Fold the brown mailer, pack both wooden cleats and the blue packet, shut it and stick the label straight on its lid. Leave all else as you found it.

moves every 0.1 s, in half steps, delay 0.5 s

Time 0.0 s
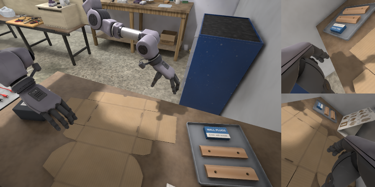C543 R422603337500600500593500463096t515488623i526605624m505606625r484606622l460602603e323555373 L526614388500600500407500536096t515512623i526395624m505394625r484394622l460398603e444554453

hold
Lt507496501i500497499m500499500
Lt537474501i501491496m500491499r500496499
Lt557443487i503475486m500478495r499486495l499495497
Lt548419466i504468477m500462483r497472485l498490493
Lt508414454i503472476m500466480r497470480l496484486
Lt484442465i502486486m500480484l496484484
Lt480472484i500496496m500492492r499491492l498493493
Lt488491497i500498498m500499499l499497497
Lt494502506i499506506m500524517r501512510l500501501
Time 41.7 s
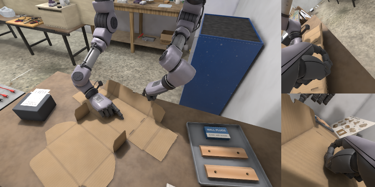C543 R463642365532592475571460442000t532579593i526610621m505540564r489537559l473536554e455554443 L515621375504600499592496460000t532422595i526390621m505460564r489462559l473464554e552548435

L504560501489498523500i500502500
Li500501500
hold
hold
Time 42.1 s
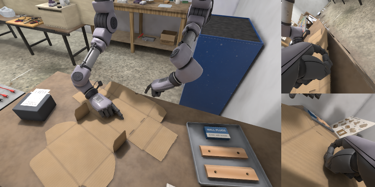C543 R462642365532592475571460442000t533579593i526610621m505540564r489537559l473536554e455554443 L519625382488599491593508463000t532422595i527387620m505460564r489462559l473464554e568542442

hold
hold
L501502504
hold
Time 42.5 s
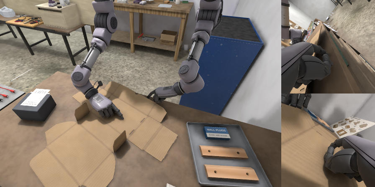C543 R462642365532592475571460442000t533579593i526610621m505540564r489537559l473536554e455554443 L521637383473595483591519463000t532422595i526390621m505460564r489462559l473464554e575543436

L501500504
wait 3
L491492489500502500500
L481480473500504500500
Rt500494507 L477470469
L480464478
Rt499494507 L481460479
L478462476
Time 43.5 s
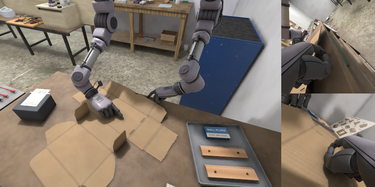C543 R462642365532592475571460442000t533579593i526610621m505540564r489537559l473536554e455554443 L521637383473595483591519463000t532422595i526390621m505460564r489462559l473464554e575543436

L475464474
L471472472i500499500
L457492481503498508500
L442512497507498515500
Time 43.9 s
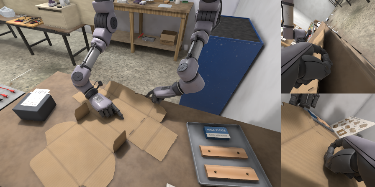C543 R462642365532592475571460442000t533579593i526610621m505540564r489537559l473536554e455554443 L517632377473595484590519461000t532422595i526390621m505460564r489462559l473464554e574544435

Rt500493507 L432518515507500515500i500497499
L428516531506498514500
L426508542506498511500m500499502
L434494539507500507500i500497499
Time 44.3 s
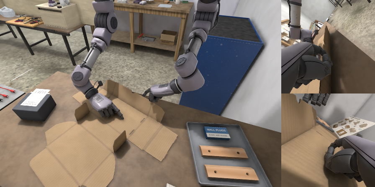C543 R463642365532592475571460442000t532579593i526610621m505540564r489537559l473536554e455554443 L513625372473595484590519461000t532422595i526391622m505460564r489462559l473464554e571545434

L458484518510508501500i500500499m500499502
Ri497471505 L477492500513518496500i500501500
L486498489514522494500
L488500489514522494500
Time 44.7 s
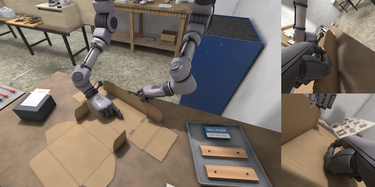C543 R463641365532591475571460442000t532579593i526609621m505540564r489537559l473536554e454554443 L501625373463592487587530461000t532422595i526391622m505461561r489462559l473464554e563548433

L490506493510514496500i500497499m500501499
Rt501493507 L493512496
Ri497472505 L496516501i500497499
L499520501
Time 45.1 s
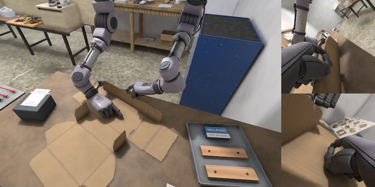C543 R463642365532591475571460442000t532579593i526610621m505540564r489537559l473536554e455554443 L491624378461592496584534458000t532422595i526392622m505459564r489462559l473464554e553549433

Lm500501502
hold
hold
L500520503m500502503
